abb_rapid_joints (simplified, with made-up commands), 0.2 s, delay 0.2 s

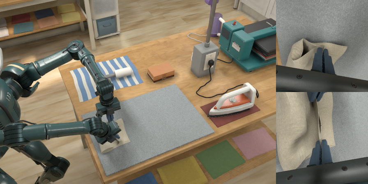R joints 111 -17 -140 45 -16 45 75, 586 164 38, 18 47 -86, 62 63 47, 2. L joints 111 48 -113 93 104 -74 -5, 518 248 38, 10 -10 -99, 71 70 1, 2. Torso joints 300. Camera 990 -559 1129, -27 67 -69, 94 35 -2
T_ROB_R: MoveAbsJ [110.7,-17.4,-139.5,44.9,-15.8,45.4,75.2], v10, fine, tool0;
T_ROB_R: g_MoveTo 2.2;
T_ROB_L: MoveAbsJ [111.0,48.3,-113.1,92.9,103.8,-74.3,-4.5], v10, fine, tool0;
T_ROB_L: g_MoveTo 2.2;
Set_torso [299.8];

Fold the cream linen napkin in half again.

T_ROB_R: MoveAbsJ [110.1,-17.5,-139.2,44.4,-16.6,45.5,75.4], v20, fine, tool0;
T_ROB_R: g_MoveTo 0.0;
T_ROB_L: MoveAbsJ [110.8,48.4,-113.2,92.7,103.7,-74.1,-4.7], v10, fine, tool0;
T_ROB_L: g_MoveTo 0.3;
